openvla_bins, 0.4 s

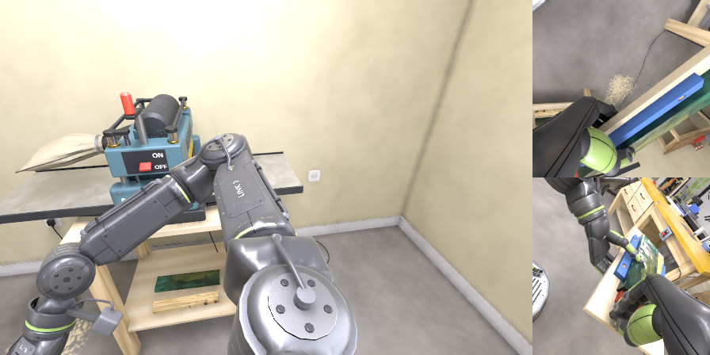R -325 353 391, -2 86 50, -43 45 -78, 0, tips 13 43 121, 24 48 124, 4 50 126, -10 41 60, -22 40 54. L -379 425 282, -90 -31 32, 10 -84 -53, 30, tips 17 -28 124, 22 -73 126, 4 -73 126, -13 -73 122, -27 -69 109. Base. Head -80 30. Camera 1435, 0 -86 -50

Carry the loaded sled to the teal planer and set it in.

128 128 128 128 128 128 0 128 128 128 128 128 128 128 128 128 128 128 128 128 128 128 128 128 128 128 128 128 41 128 128 128 128 128 128 129 129 128 128 128 128 128 129 128 124 116 127 128 128
